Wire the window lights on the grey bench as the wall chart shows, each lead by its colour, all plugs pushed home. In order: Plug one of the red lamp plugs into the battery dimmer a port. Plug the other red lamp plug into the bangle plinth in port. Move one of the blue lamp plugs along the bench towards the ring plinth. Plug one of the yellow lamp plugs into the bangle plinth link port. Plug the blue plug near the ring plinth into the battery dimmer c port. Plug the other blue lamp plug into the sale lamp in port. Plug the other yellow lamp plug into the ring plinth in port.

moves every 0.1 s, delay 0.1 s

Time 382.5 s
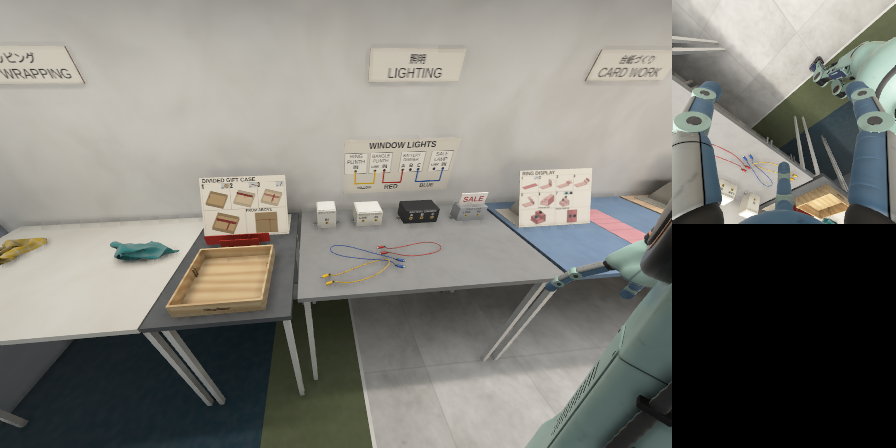C535 R631597320500600500408500462142t500418647i571541647m429541647e560516273 E478535

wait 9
R497501500t500501500i499500500m501500500
R484504501t500512500i490494500m510494500
R470507503499501499500
R457510504498501499500t500510499i491495499m509495499
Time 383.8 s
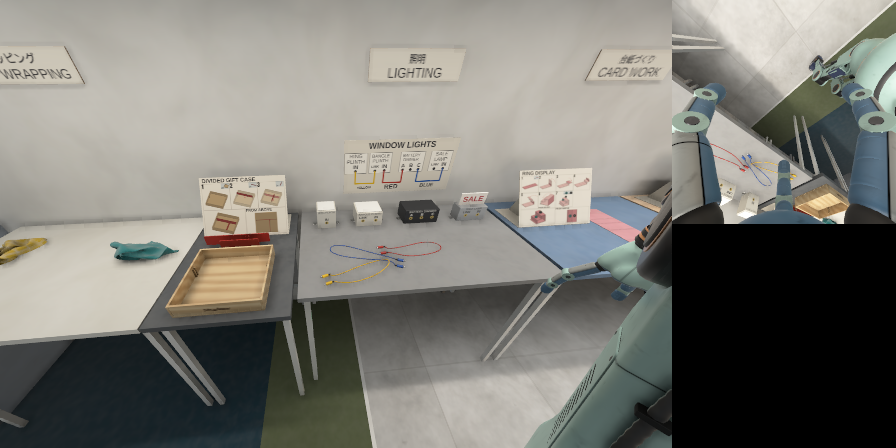C535 R626598320500600500408500462133t500426647i564537647m436537647e558515272 E478535

R450512505498501500500t500507499i491495499m509495499
R448513506498501500500t500506500i490495500m510495500
R447512505498501500500t500505500i490494500m510494500
R447512505498501500500t500506500i489494500m511494500
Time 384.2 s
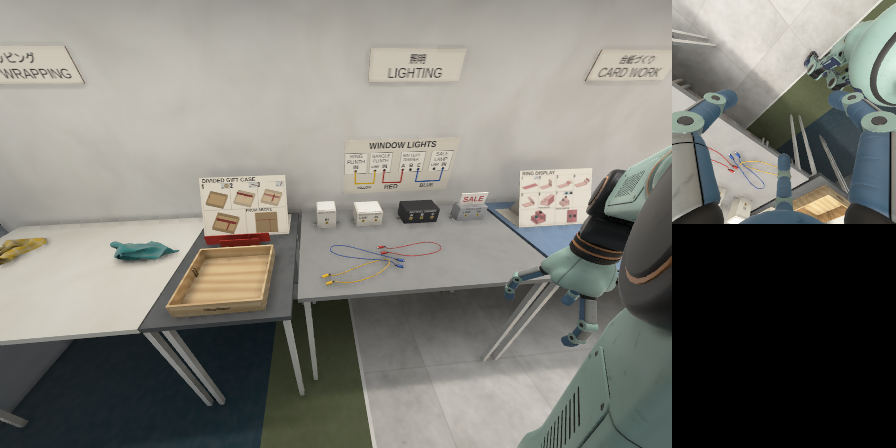C535 R604604322502600497407500463108t500436647i553531647m447531647e547513266 E478535

R447513505498501500500t500507500i490494500m510494500
R448513505498501500500t500508500i490494499m510494499
R448513506498501500500t500509500i490494495m510494495
R448513506498501500500t500509500i490494491m510494491
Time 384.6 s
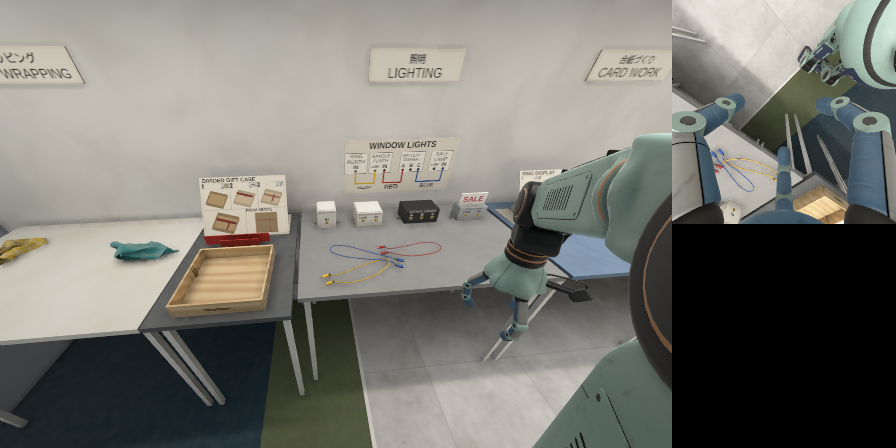C535 R581609324503600493406501465083t500444646i540523646m460523646e542513258 E478535

R448513505498501501500t500509500i488493488m512493488
R447513506498501501500t500512495i490494491m510494491
R447512506t500512491i490494495m510494495
R448512506498501501500t500512488i492495498m508495498
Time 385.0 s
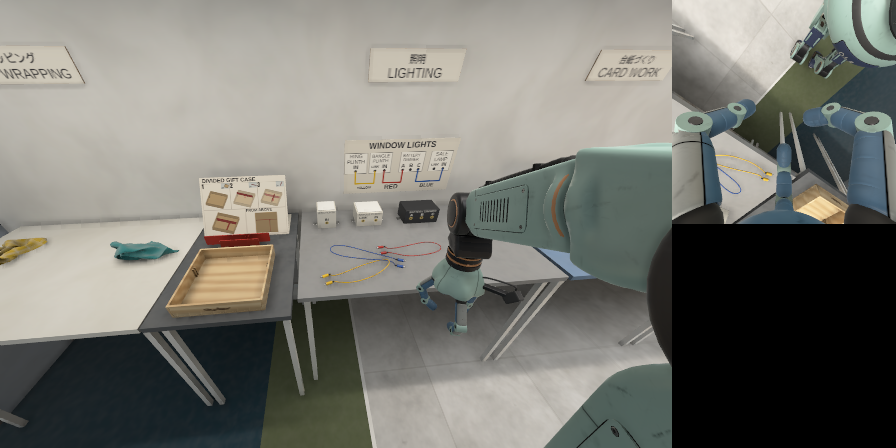C535 R558615326505599490406501466052t500458644i526515634m474515634e542512256 E478535

R447513506498501500500t500512491i495497499m505497499
R448513506498501500500t500509495i495497500m505497500
R448513506498501501500t500506498
R447513506498501501500t500505499
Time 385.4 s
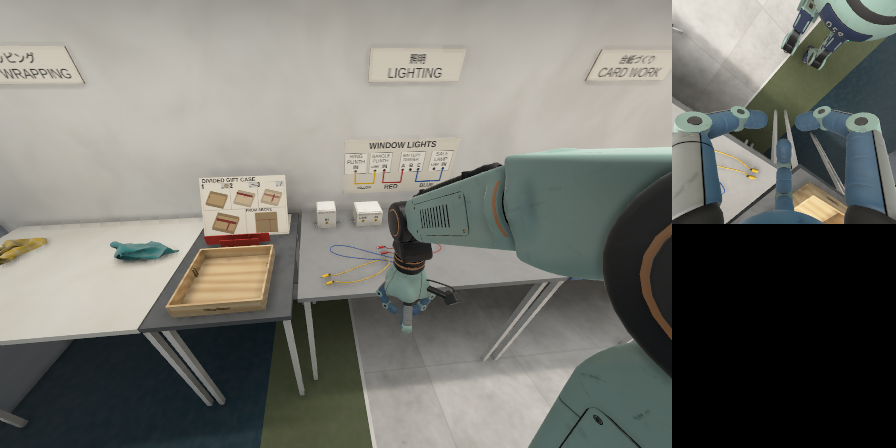C535 R535620328506599487406501467031t500472633i519511633m481511633e543513261 E478535

R446513506498501501500t500504500
R447513506498501501500t500506500
R446513506498502501500t500503499i497499498m503499498
R446513506498502501500t500503500i500501500m500500499
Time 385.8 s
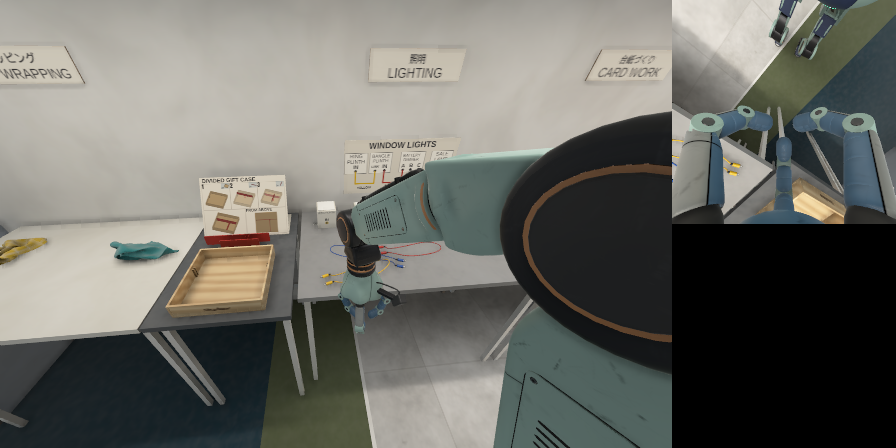C535 R512626330507598484405501468025t500479632i517510633m483510633e539516273 E478535

R448513506498501501500i501500500m499500500
R447514506498501500500
R448514506498501500500
R447513506498501501500
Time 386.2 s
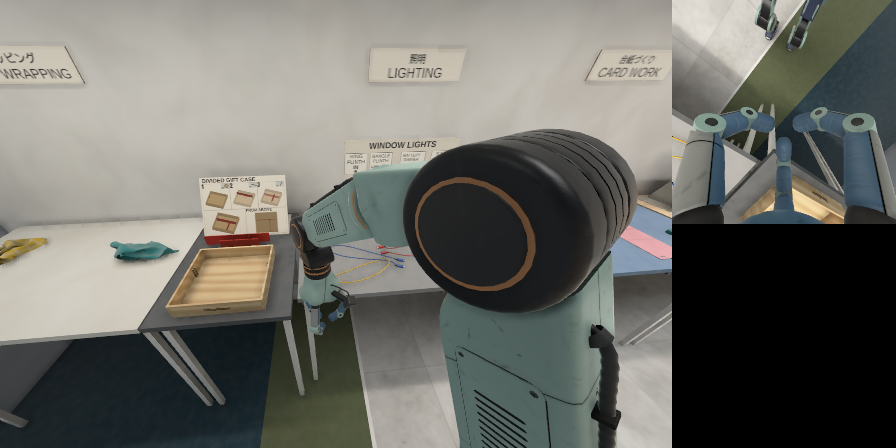C535 R489632332508598480405501470023t500480632i517510632m483510632e528521284 E478535

R450512505498501501500
R459511504498501501500
R469509504
R483504503
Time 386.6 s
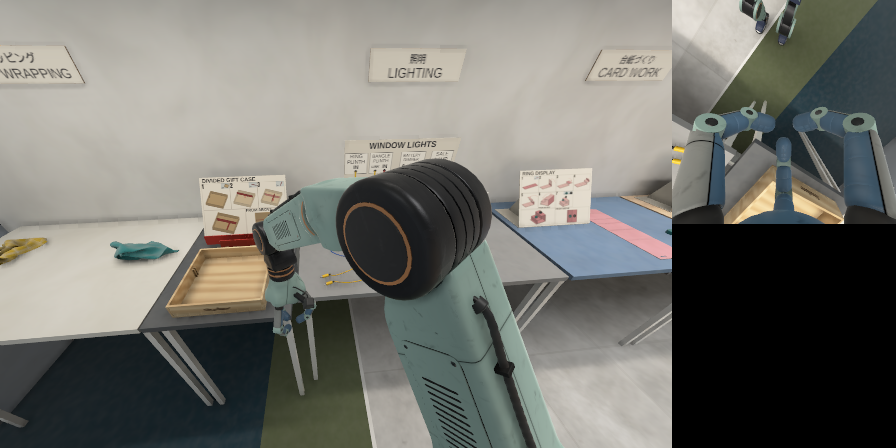C535 R469637333508597477404501471024t500480632i517509632m483510632e516529292 E478535

R495501501
hold
hold
hold
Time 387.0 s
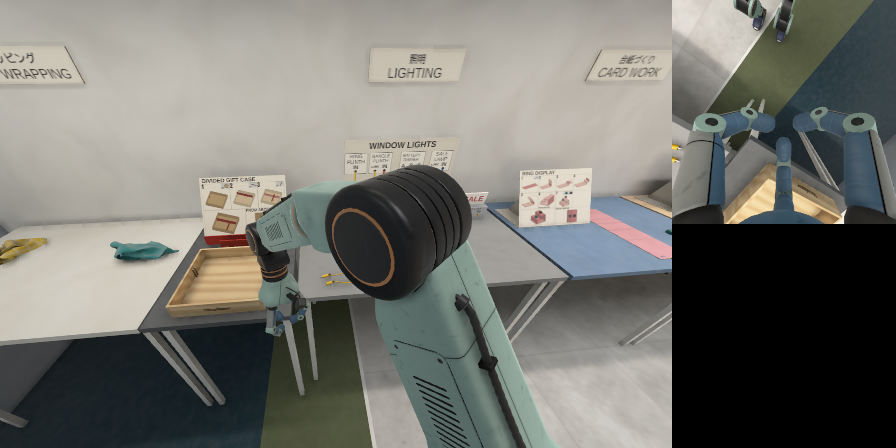C535 R466637334507597477404500471024t500480632i517509632m483510632e513531294 E478535

B502498499
B505495498
B509491496
B513487494
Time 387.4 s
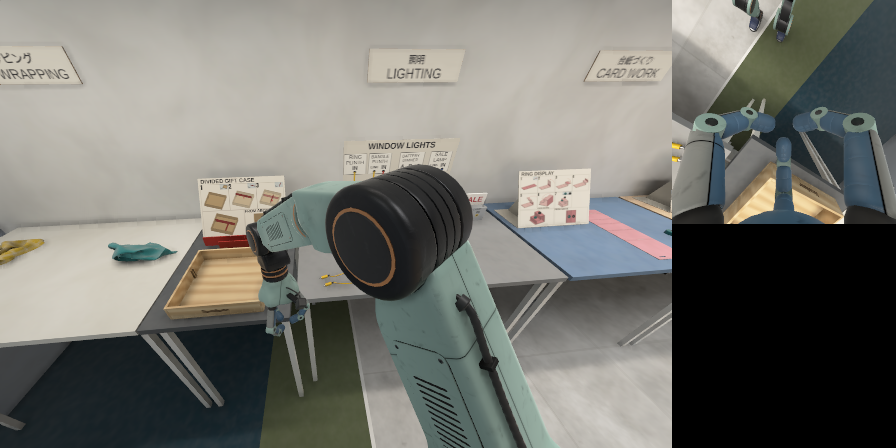C535 R466637334507597477404500471024t500480632i517509632m483510632e513531294 E478535

B517484492
B521481491
B524477489
B527474488
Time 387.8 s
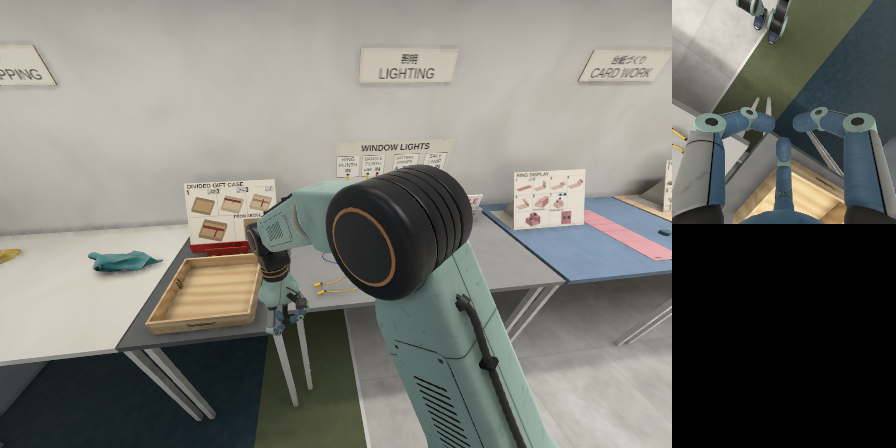C535 R466637334507597477404500471024t500480632i517509632m483510632e513531292 E478535

B529472487
B531470486
B533467484
B536465483
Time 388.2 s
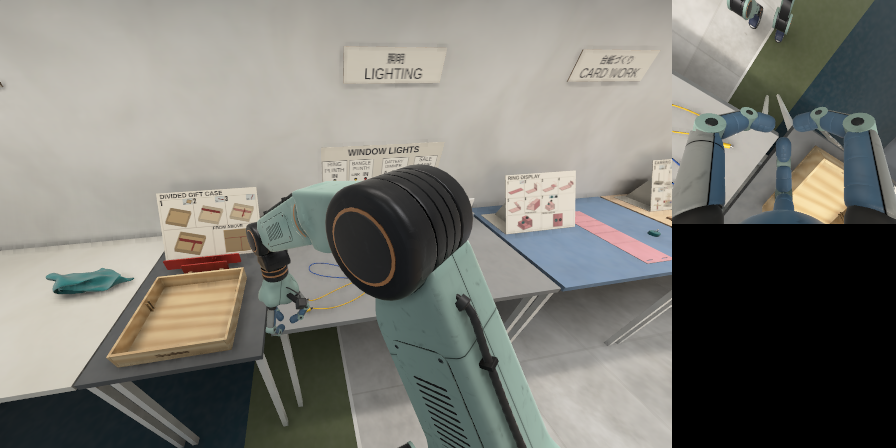C535 R467637334507597477404500471024t500480632i517509632m483510632e513531292 E478535

B537464483
B538462482
B538462482
B539462482
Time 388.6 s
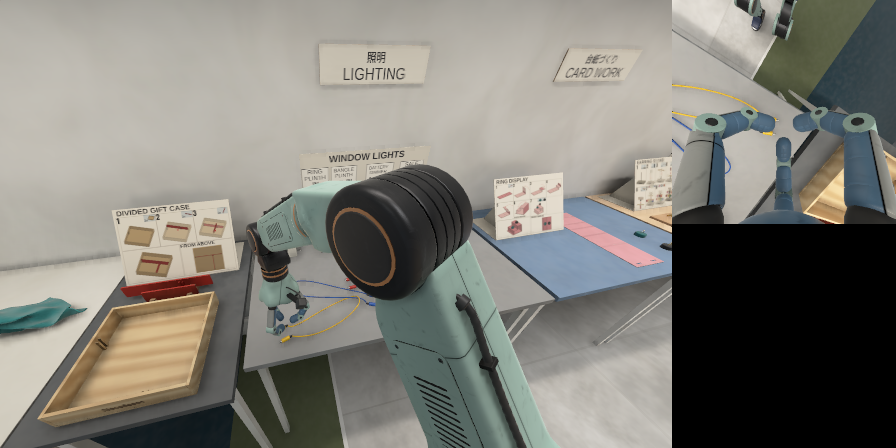C535 R466637334507597477404500471024t500480632i517509632m483510632e512531291 E478535

B540461482
B540461482
B539462482
B538463482
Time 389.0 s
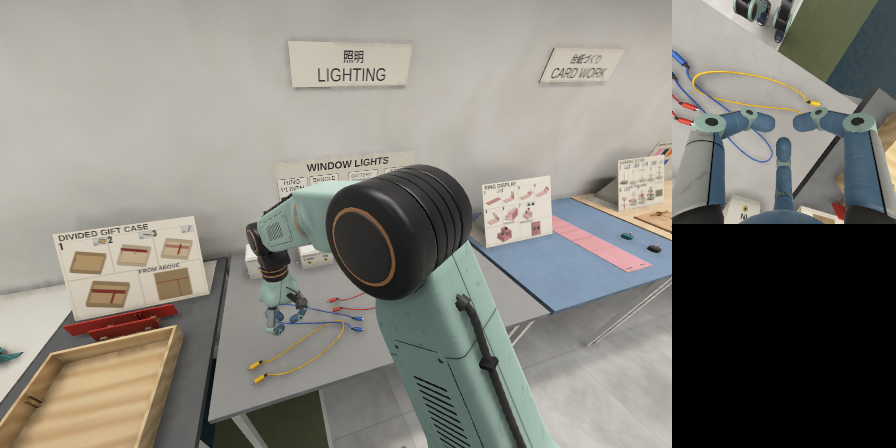C535 R466637333506597477404500471024t500480632i517509632m483510632e512531291 E478535

B537464483
B535465484
B532468485
B530471486
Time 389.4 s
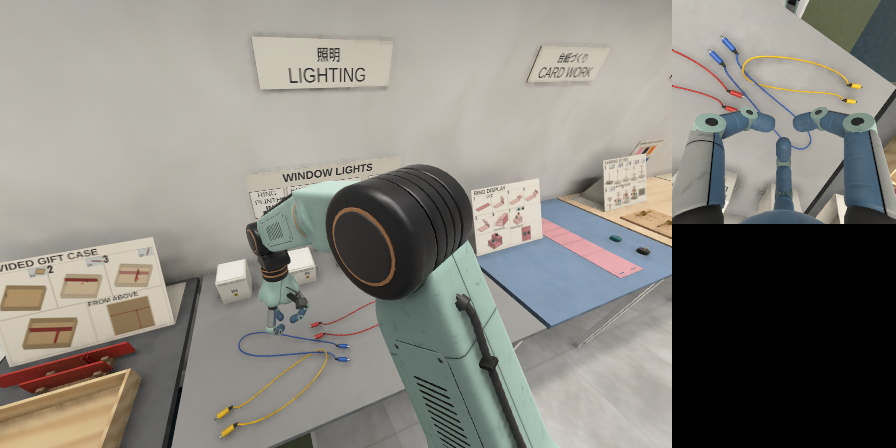C535 R466637333506597477404500471024t500480632i517509632m483510632e512531291 E478535

B528473487
B525476488
B522479490
B519482492
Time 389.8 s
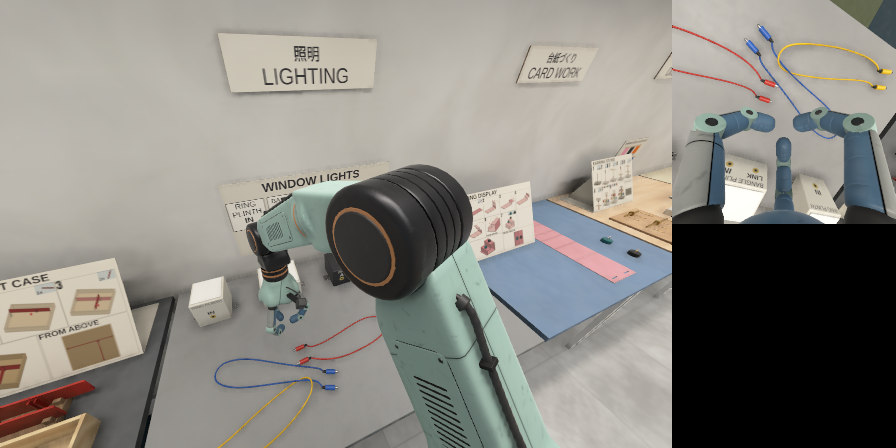C535 R466637333506597477404499471024t500480632i517509632m483510632e513531292 E478535

B516485493
B512489495
B508493496
B504496498
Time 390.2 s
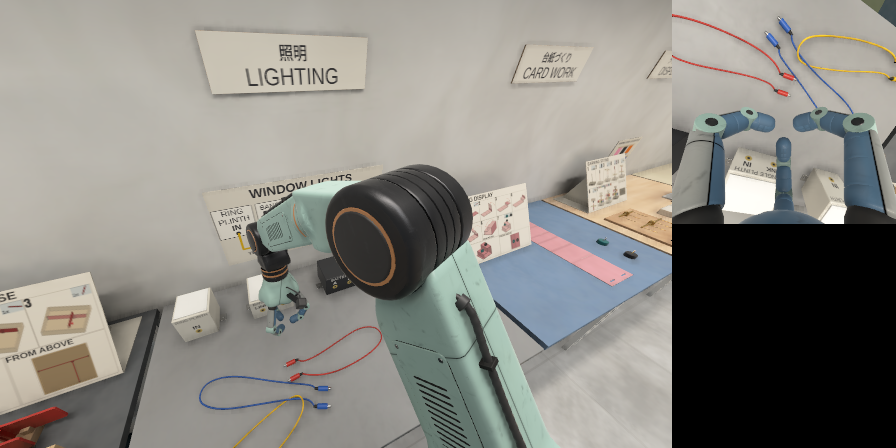C535 R466637333506597477404500471024t500480632i517509632m483510632e513531293 E478535

hold
hold
hold
hold
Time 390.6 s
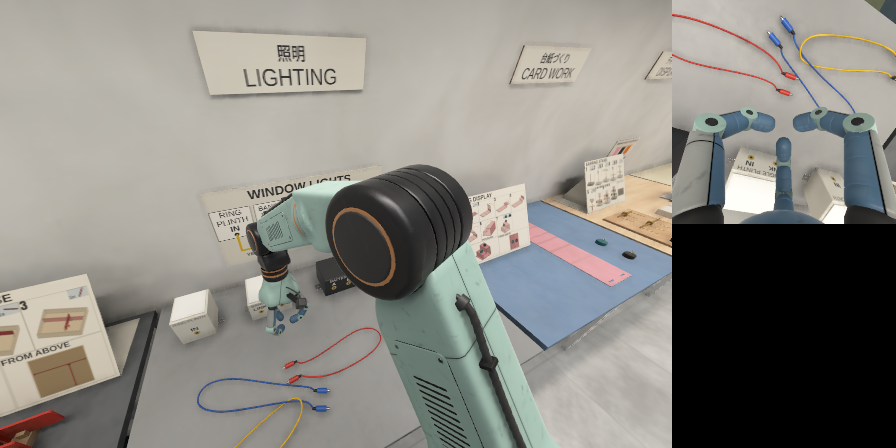C535 R466637334507597477404500471024t500480632i517509632m483510632e513531294 E478535

hold
E503502
E518511
E539525
E552533
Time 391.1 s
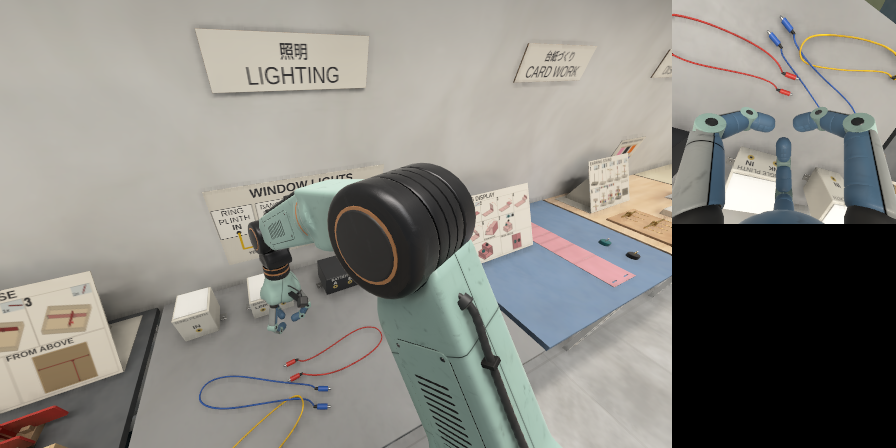C536 R468637334506597477404500473024t500480632i517509632m483510632e515531294 E479536

E546529
hold
hold
hold
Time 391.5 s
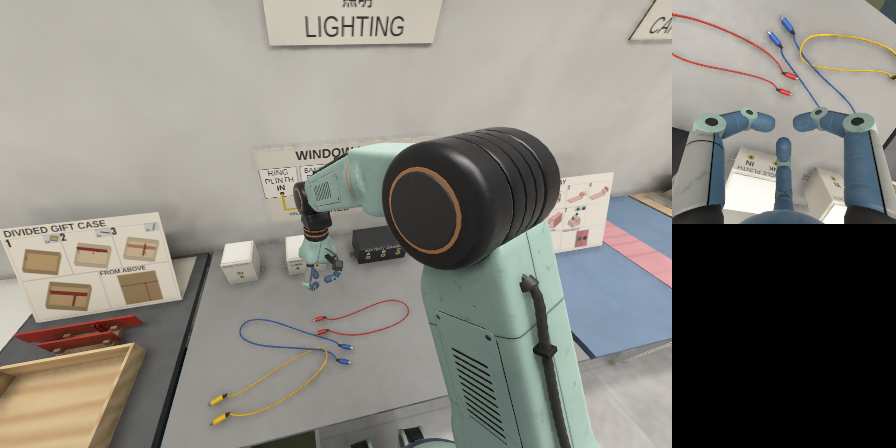C543 R489635339502597476400500492024t500480632i517509632m483510632e527528291 E490542

hold
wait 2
R500502500
R500515499500497500500
R500529499500494500500
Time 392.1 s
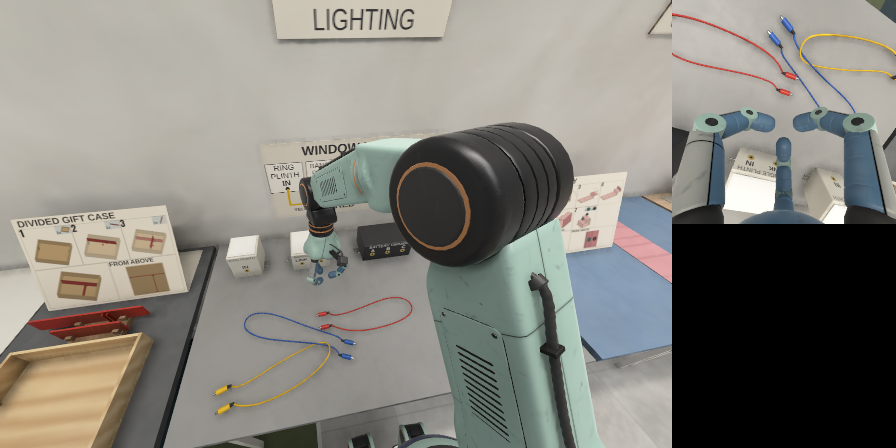C543 R490635340501597476400500493024t500480632i517509632m483510632e527528291 E491543

R499539498500492500500
R499542498500491500500
R500537498500492500500
R500529499500493500500
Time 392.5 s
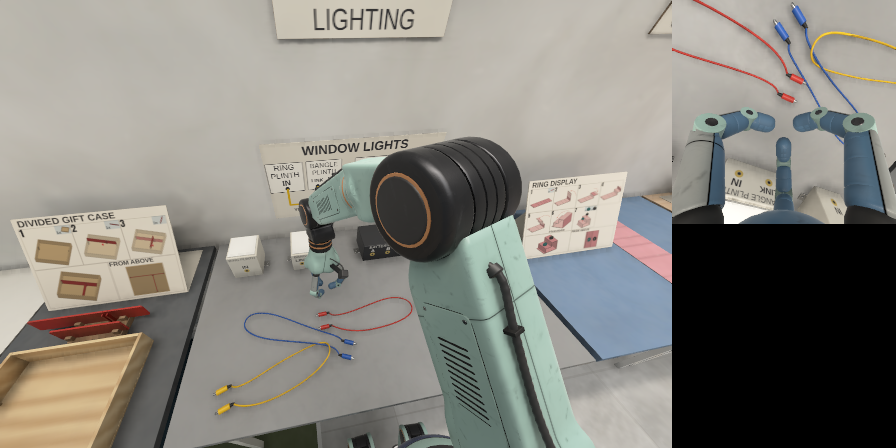C543 R490650339504597476402500482024t500480632i517510632m483510632e523534296 E491543

R500515499
hold
hold
hold
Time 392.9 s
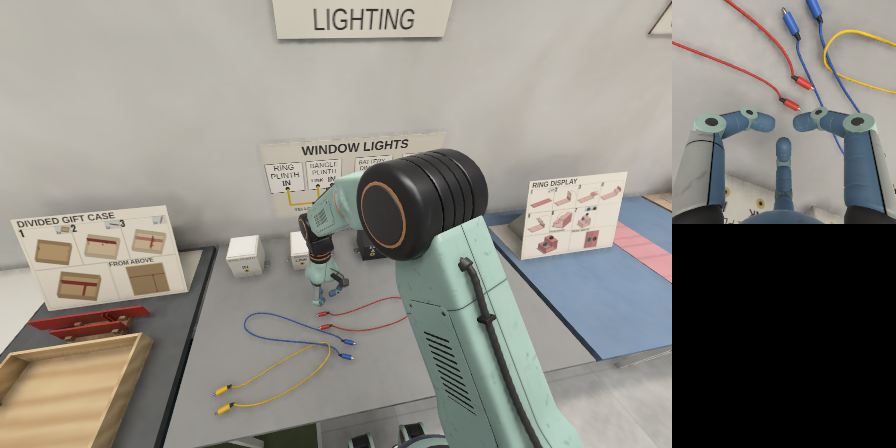C543 R491658338506597476403500476024t500480632i517510632m483510632e521538299 E491543

R503514495
R506529490
R506535490
R504534493
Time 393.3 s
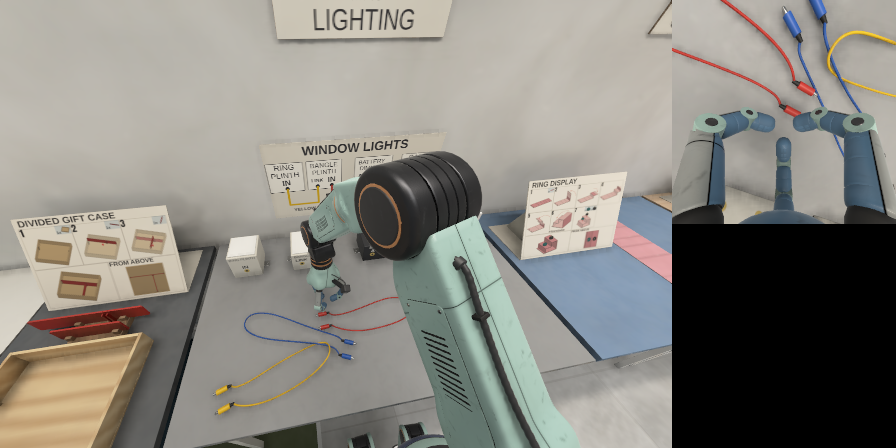C543 R492665336506597476403500476024t500480632i517510632m483510632e520540301 E491543

R502528497
R501521499
R501510500
R501504499m499501502
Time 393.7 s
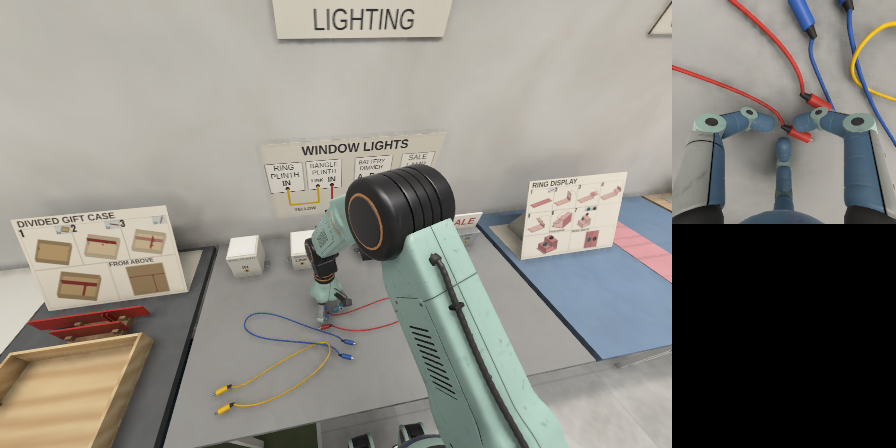C543 R493677334506597476403500476023t500480632i517510632m484509631e518546306 E491543

Rm498501503
hold
R501503498t500505500i496498500m501499503
R502500497500500499500
R503498495501500499500t500505500i496498500m501499502
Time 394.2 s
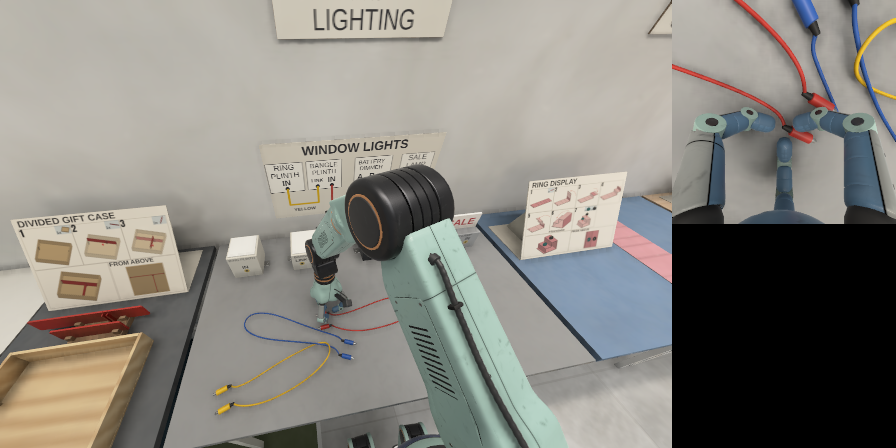C543 R493677335505597477403499476021t500482633i517509632m485509630e518546306 E491543

R502499496506500501500t500504500i496498500m502498501
R501501499512500503500t500504500i496498500m503498501
R500501500515501503500t500504500i496498500m504498500
R500501500514501503500t500501500i499500500m500500501
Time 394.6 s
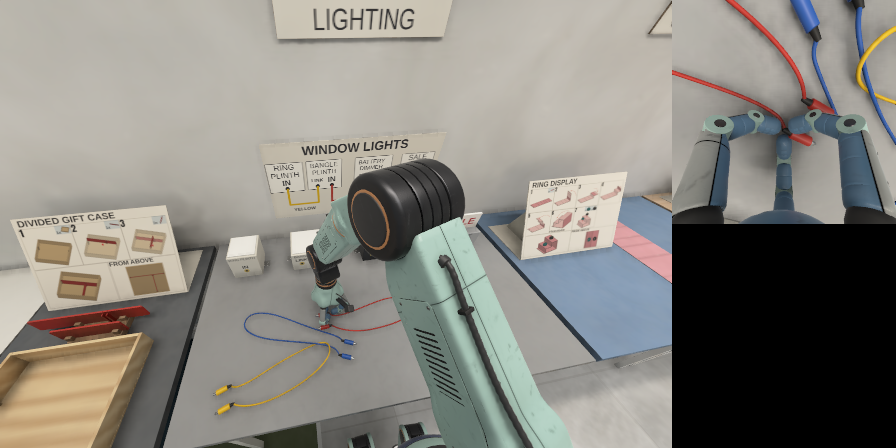C543 R494677334503599487403500476011t500488633i512507633m487507632e519542302 E491543

R500501500509500502500t500500499i497499498m502499498
Rt500503498i495497497m505497497
R500496500
R500491500
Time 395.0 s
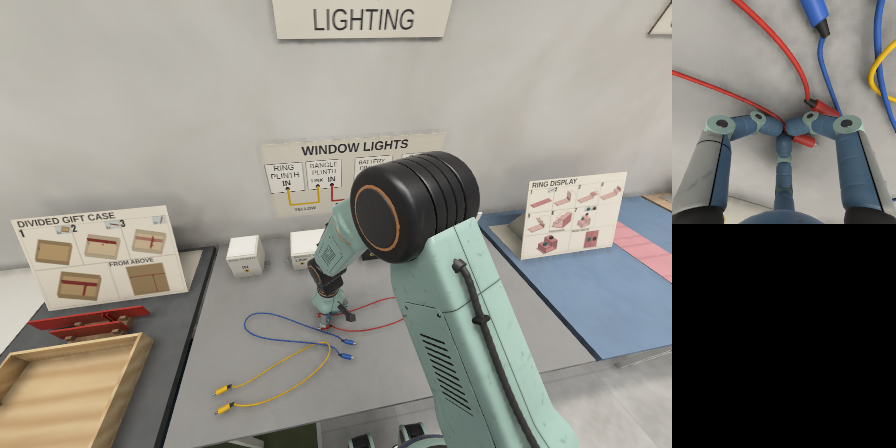C543 R494677334500600501403500476006t500490632i509505632m489506632e519539299 E491543

R500481499
R500475499t500502499
R500482500
Ri496498498
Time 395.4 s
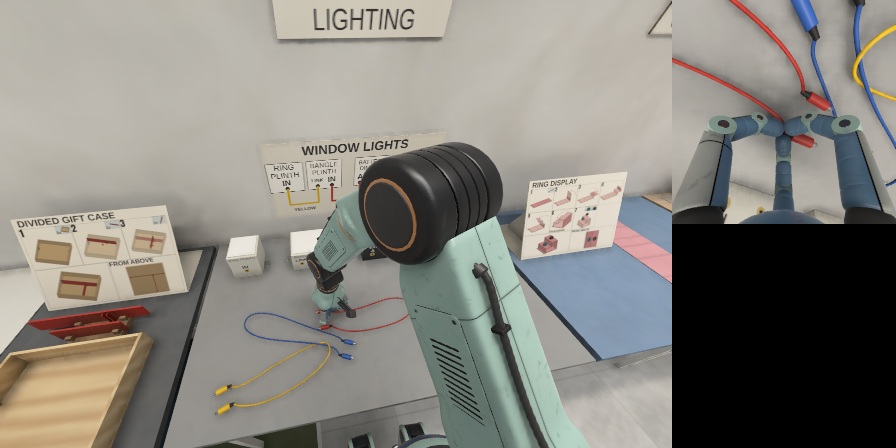C543 R494670334500600501403500476004t500491632i509504632m490505631e522534295 E491543

hold
hold
Rt500503499
R501499500500502500500
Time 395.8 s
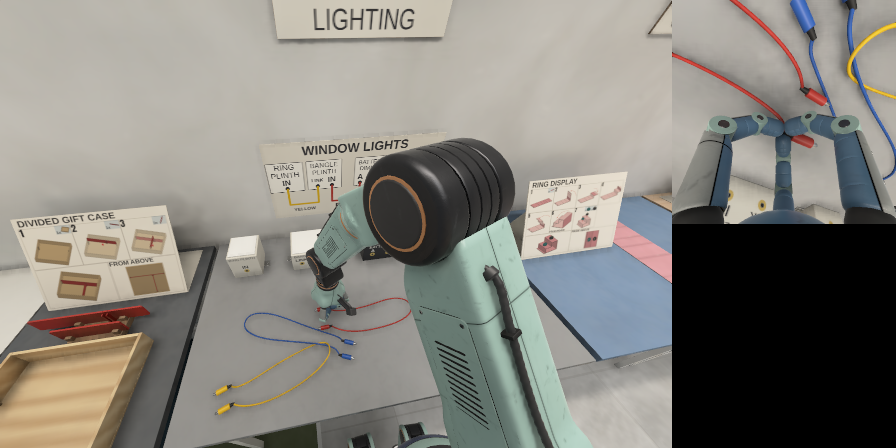C543 R494668334500600500403500476004t500491632i509504632m490505632e522533294 E491543

R508493503500510501500i496498497m504498498
R517487506500519501500i495498497m505498498
R526488509500526501500
R532492512499530501500m504499498
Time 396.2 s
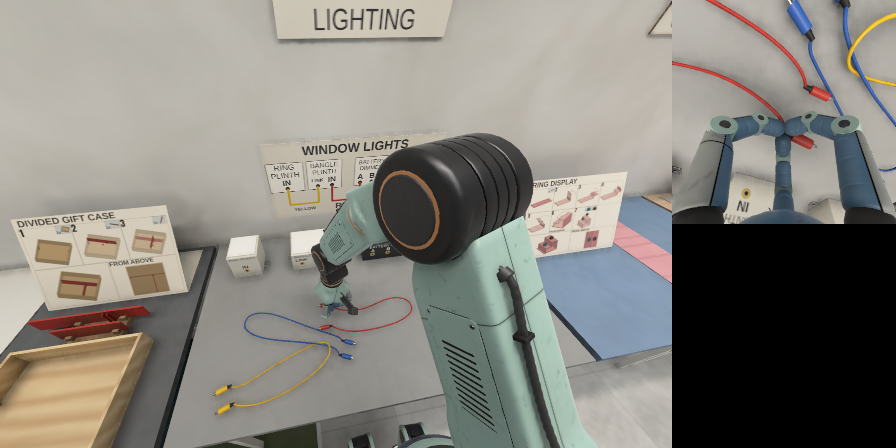C543 R497665335499600501400499492003t500492632i509504632m490505632e525531293 E491543

R534496515499531501500i496498498
R534498517500532500500t500502499m503499499
R533500518501532500500i497499498
R533501519501532501500t500501499
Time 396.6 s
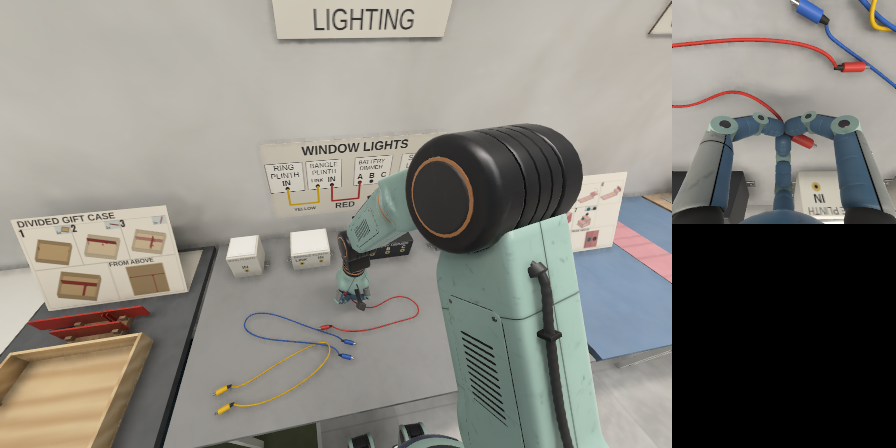C543 R512663342498600500407498538003t500492632i509504633m490505632e533530295 E491543

R530502521501531501500i497499499m502500499
R528503524501531500500i498499499
R526506527500532500500t500501500
R522507528501531500500i498500499
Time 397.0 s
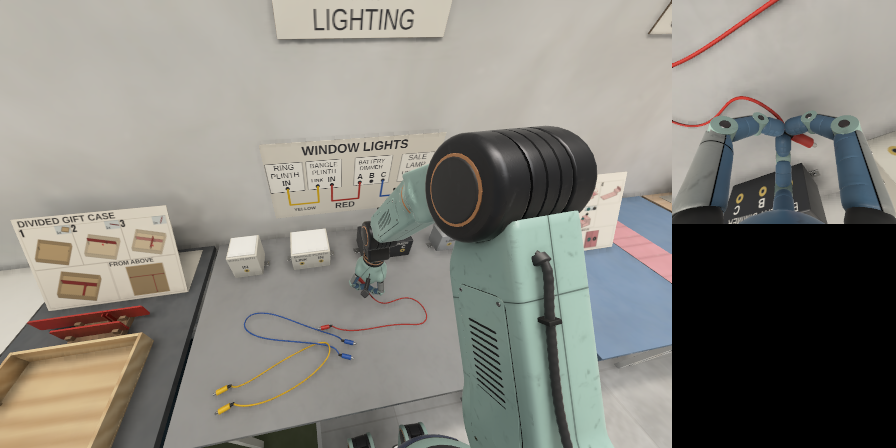C543 R525664352497600502437496577004t500492632i509504633m490505632e539532299 E491543

R517508530501529500500m502500500
R511509530501526500500
R506510528501516500500
R502508524501505500500
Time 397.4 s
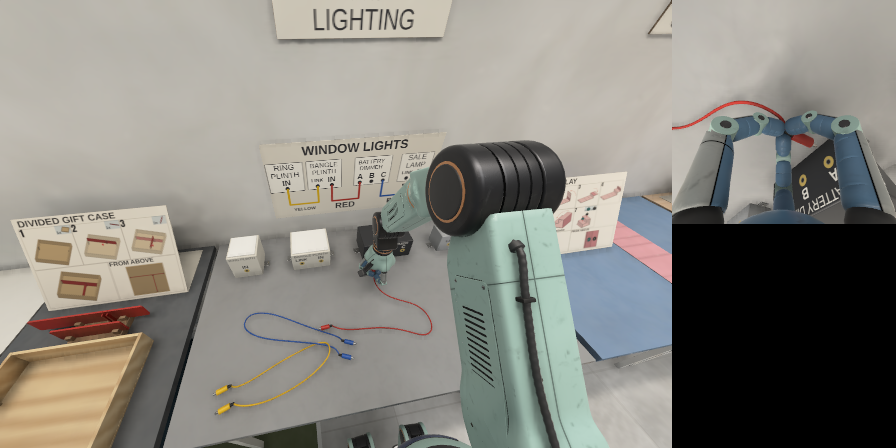C543 R533667365498600504477496597004t500492633i509505633m490505633e542538307 E491543

R500505514
hold
hold
hold
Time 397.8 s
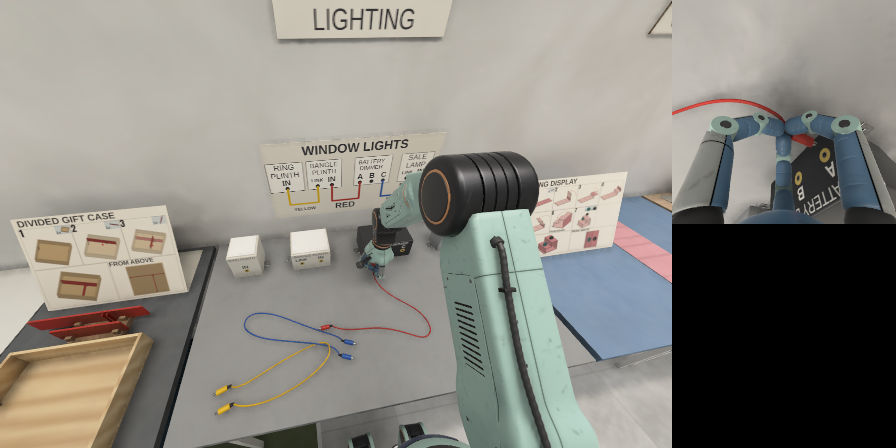C543 R533670371498600504481495598004t500492633i509505633m490505633e542543310 E491543

hold
R501499504500501499500
R503499507
R504500508499501499500
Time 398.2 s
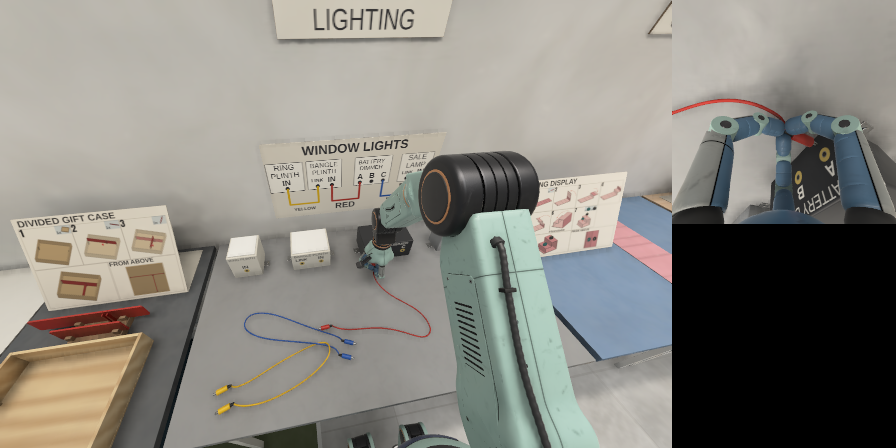C543 R534669372499600505482495598004t500492633i509505633m490505633e542543311 E491543

R503500508
R502500507
R500500506
R499500506
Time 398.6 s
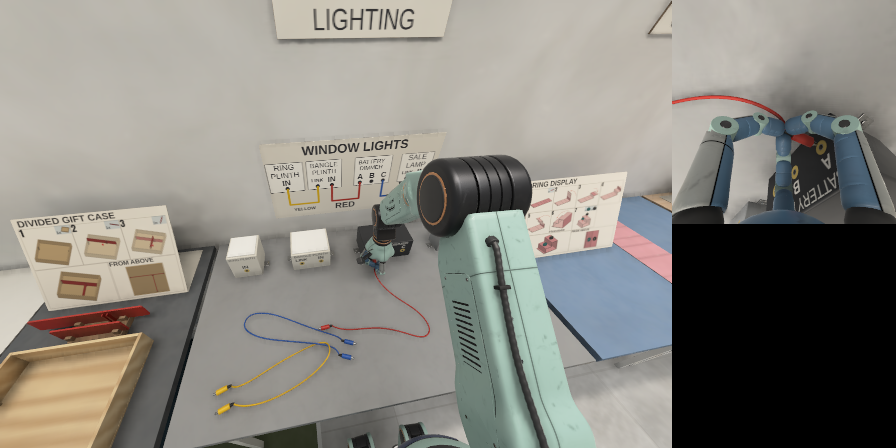C543 R535669375500600504483496598004t500492633i509505633m490505633e542545312 E491543

R499499507
R499500507502500500500
R498500509503500500500
R498499511503500501500
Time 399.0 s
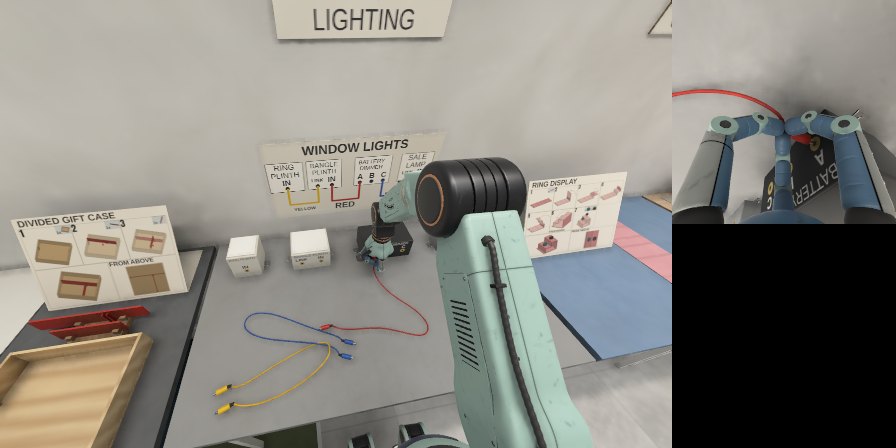C543 R534669378500600504483496598004t500491634i509504633m490503633e542546313 E491543

R498499513504500501500
R498499513
R498498513
R498498514
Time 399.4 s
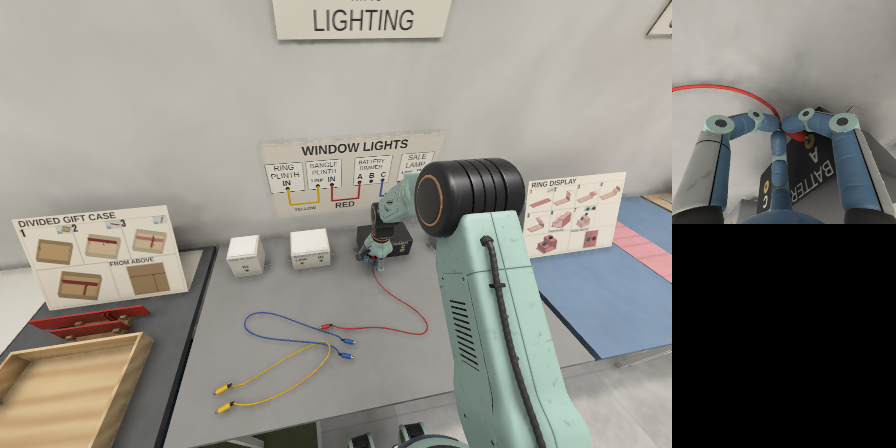C543 R534669380499600508483492598009t500485636i510500632m489499632e542547314 E491543

hold
R499499509
R500499506
R500499506
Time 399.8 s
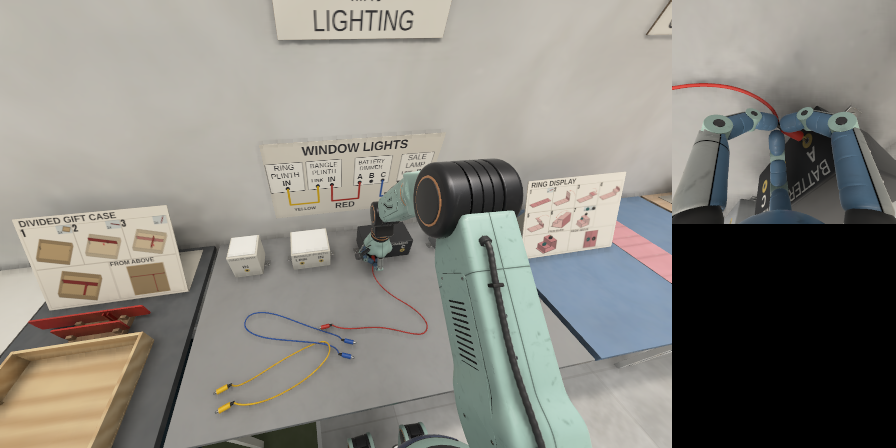C543 R534669381499600508483492598010t500484637i510499632m488498632e542547314 E491543

hold
hold
R501500497
R503500487
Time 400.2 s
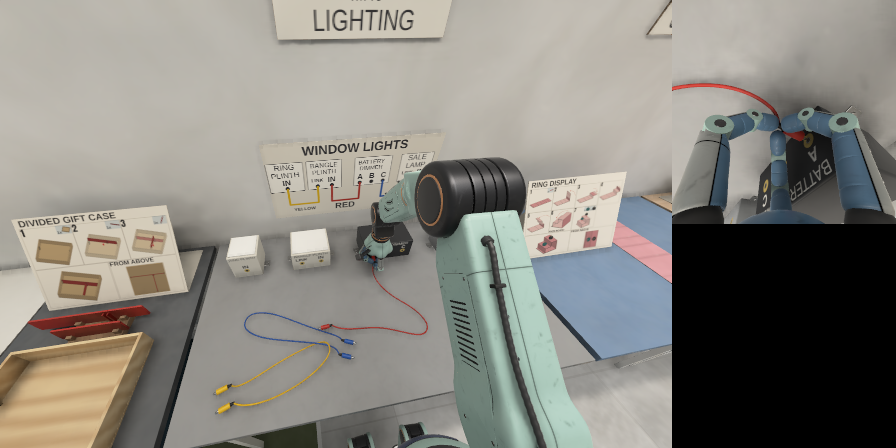C543 R534669380499600508483492598009t500485637i510500632m488500633e542546314 E491543

R504501476
R505501468
R506501465t500499500i498500499
R506503466t500498500m504500499
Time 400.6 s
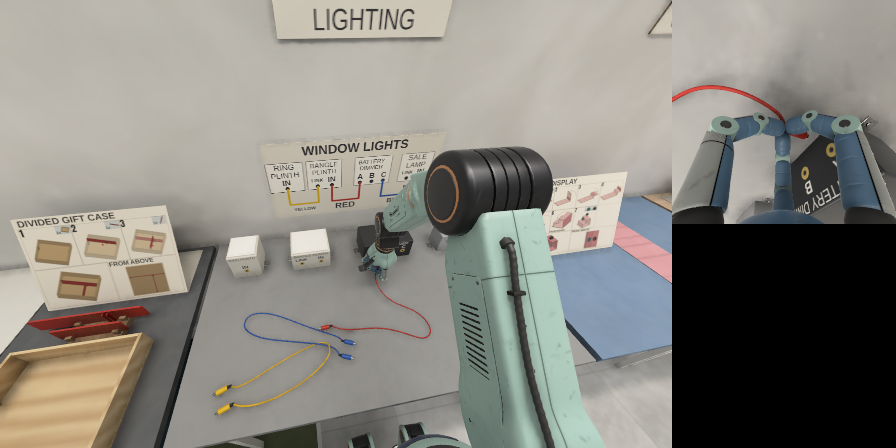C543 R536669368499600509483491598005t500492633i510505633m489505634e543540309 E491543

R506505466m504500498
R505506466i497499499m504500498
R504508470i496499498m505500498
R504511475m505500498
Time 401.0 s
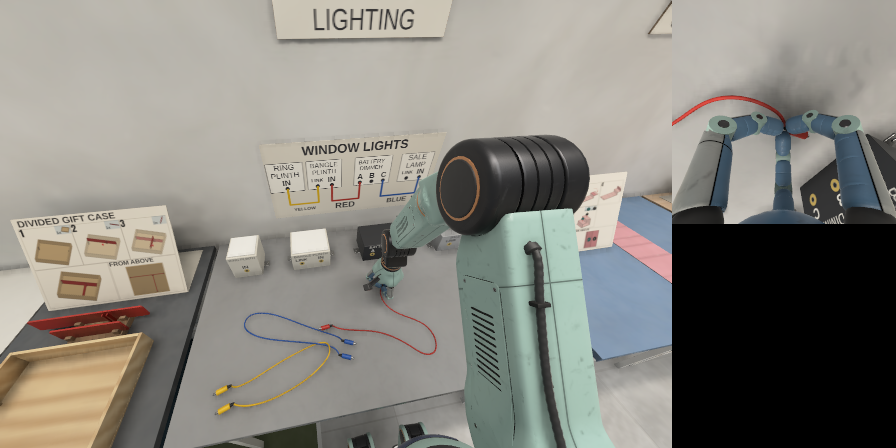C543 R538672353499600509483491598006t500490633i510505634m490505634e544535303 E491543

R503512484i495499497m505500497
R502511491
R501507496
Ri495499497m505500497
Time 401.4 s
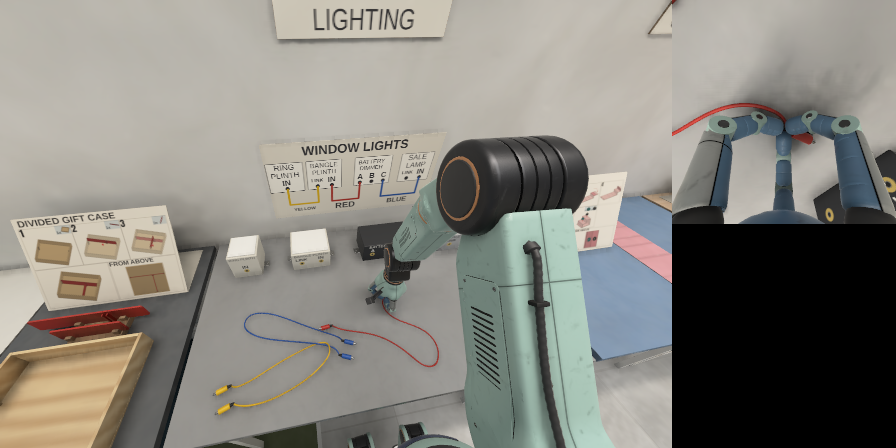C543 R540676347499600509483491598005t500490633i509505633m491505633e544535304 E491543

hold
hold
Ri495499497m505500497
Rt500490500i505505498m495506498
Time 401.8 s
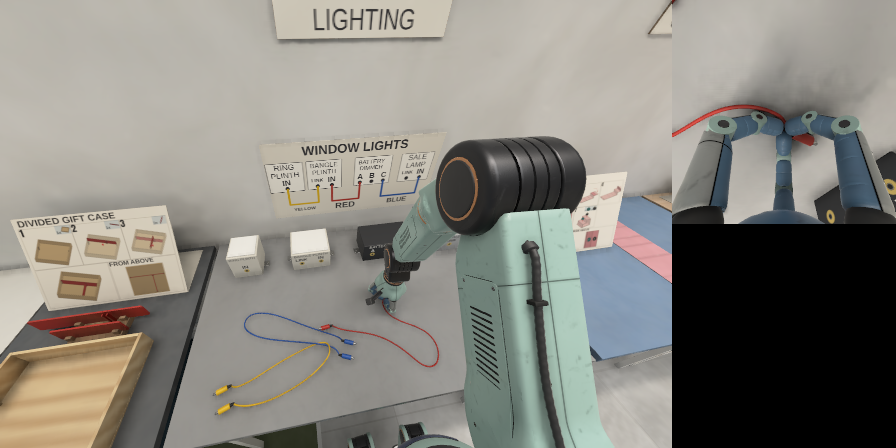C543 R540677347499600509483491598004t500490633i509505633m491505633e544536304 E491543

Ri507506497m494507497
Ri508506498m492506498
Rt500497500i505502501m494502501
Rt500498500i503500503m497499503
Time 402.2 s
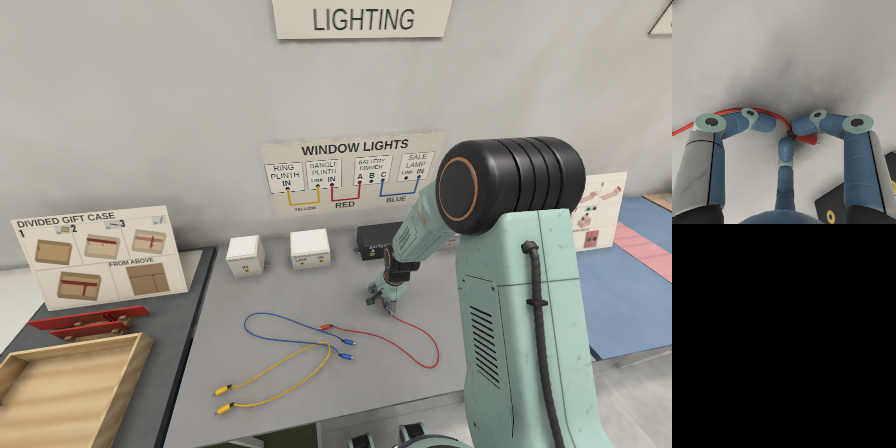C543 R540677347499600509483491598022t500481633i516511630m485511630e544536304 E491543

hold
R500499500m500499501
R500498500t500501500
R500492500t500501500
R500481501
